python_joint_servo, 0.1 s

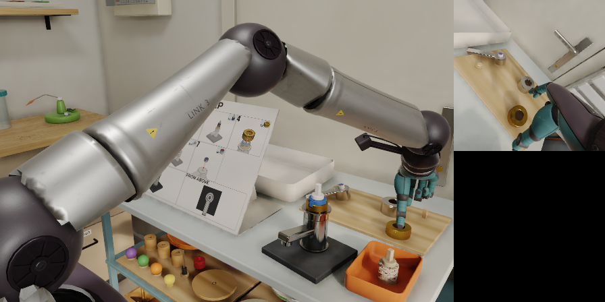R joints 3 68 -34 53 71 46 -66, 769 -138 67, 0 1 -100, 97 25 0, 96, tips 15 -12 123, 24 105 125, 6 103 125, -10 41 66, -21 39 59. Torso joints 680. Base. Camera -39 -345 462, 71 62 -32, 66 -75 -1
arm.servo_j([0.044, 1.179, -0.590, 0.922, 1.235, 0.806, -1.159])
arm.gripper.move(0.096)
arm.move_thumb(0.015, -0.012, 0.123)
arm.move_index(0.024, 0.105, 0.125)
arm.move_middle(0.006, 0.103, 0.125)
arm.move_ring(-0.010, 0.041, 0.066)
arm.move_little(-0.021, 0.039, 0.059)
torso.move(0.680)
base.move(0.000, 0.000, 0.000)

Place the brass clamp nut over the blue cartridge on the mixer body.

arm.servo_j([0.046, 1.184, -0.589, 0.919, 1.236, 0.804, -1.160])
arm.gripper.move(0.092)
arm.move_thumb(0.015, -0.006, 0.124)
arm.move_index(0.024, 0.099, 0.126)
arm.move_middle(0.007, 0.096, 0.125)
